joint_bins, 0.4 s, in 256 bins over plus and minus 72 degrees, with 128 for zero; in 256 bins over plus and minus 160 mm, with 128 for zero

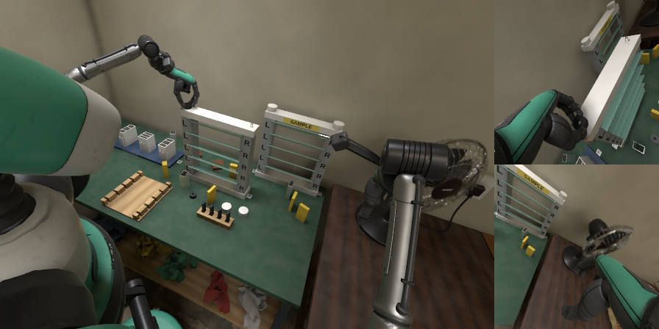R joints 74 31 -34 91 49 -97 18, 599 -174 361, 1 -3 -100, 96 27 1, 66, tips 15 6 125, 23 87 126, 6 87 126, -10 40 66, -21 39 60. L joints 135 93 -109 97 88 -73 6, 475 502 341, 0 -1 -100, -100 -2 0, 19, tips 18 -30 124, 25 -65 125, 5 -63 124, -10 -42 57, -22 -41 52. Torso joints 255. Base. Camera 159 -281 721, 50 61 -62, 82 -57 10

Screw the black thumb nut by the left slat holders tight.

128 128 128 128 128 128 128 174 128 128 128 128 128 128 128 128 128 128 128 128 128 128 128 125 125 129 117 149 127 92 8 126 130 129 128 128 128 128 128 128 128 127 128 128 127 127 128 128 128 128
